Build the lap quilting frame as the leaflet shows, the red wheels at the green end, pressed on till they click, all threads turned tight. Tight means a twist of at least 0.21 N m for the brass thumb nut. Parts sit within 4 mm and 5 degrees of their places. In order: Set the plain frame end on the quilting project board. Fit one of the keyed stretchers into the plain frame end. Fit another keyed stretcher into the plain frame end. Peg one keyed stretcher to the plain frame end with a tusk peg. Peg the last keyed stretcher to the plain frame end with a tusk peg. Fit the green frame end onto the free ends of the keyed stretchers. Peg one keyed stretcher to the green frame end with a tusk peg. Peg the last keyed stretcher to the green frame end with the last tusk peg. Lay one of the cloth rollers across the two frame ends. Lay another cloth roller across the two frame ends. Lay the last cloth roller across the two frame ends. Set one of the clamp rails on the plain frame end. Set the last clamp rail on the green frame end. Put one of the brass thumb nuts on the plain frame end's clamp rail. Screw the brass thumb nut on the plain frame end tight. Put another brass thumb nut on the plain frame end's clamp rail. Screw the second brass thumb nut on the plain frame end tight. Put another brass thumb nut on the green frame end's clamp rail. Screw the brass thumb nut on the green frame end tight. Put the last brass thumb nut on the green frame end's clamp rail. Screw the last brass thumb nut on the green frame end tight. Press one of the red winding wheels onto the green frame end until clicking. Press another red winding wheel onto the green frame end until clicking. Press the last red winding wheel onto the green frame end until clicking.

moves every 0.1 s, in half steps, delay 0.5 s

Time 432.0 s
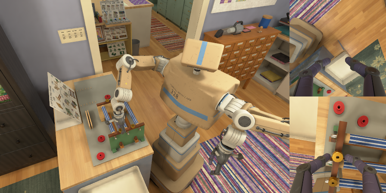C543 R469728414500600501431500572034t500475646i500525646e481636468 L586699341487599489481486403035t500526646i500475647e651627344

R503502508500474500500
hold
hold
Rt500505500i500496500
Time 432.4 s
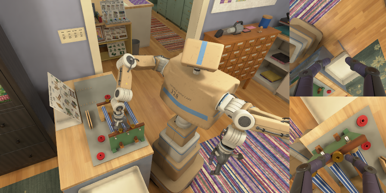C543 R469728414500600500400500508034t500475646i500525646e483634467 L586699341487599489481486403035t500526646i500475647e651627344

R503500508500504497500
R503500508500506497500t500505500i500496500
R503502508500516500500t500505500i500496500
R504504509501552502500t500501500i500499500
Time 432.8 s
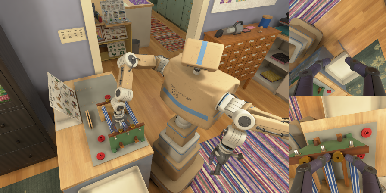C543 R469728414500600500402500478034t500475646i500525646e484632467 L586699341487599489481486403035t500526646i500475647e651627344

R504502509500590500500t500504499i500495499
R503502508500610500500t500507497i500489496
R503504508500614500500t500510496i500485495
R504504509503612500500
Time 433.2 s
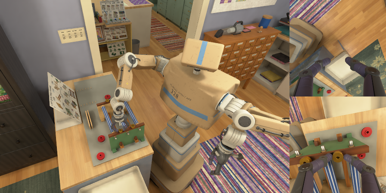C543 R469728414500600500401500483026t500479646i500521647e484632467 L586699341487599489481486403035t500526646i500475647e651627344

R504502509503614500500t500510496i500486495
R504502509501616502500
R505502511500614500500t500510497e506528478
R505502511500612500500e511518477
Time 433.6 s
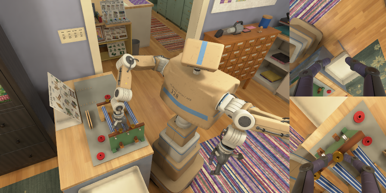C543 R469728414500600500415500552023t500481646i500520646e481637468 L586699341487599489481486403035t500526646i500475647e651627344

R504502509501612502500e514518472
R504502509503614500500e516514474
R505502511502614499500e516512474
R505502511500616500500e514512475
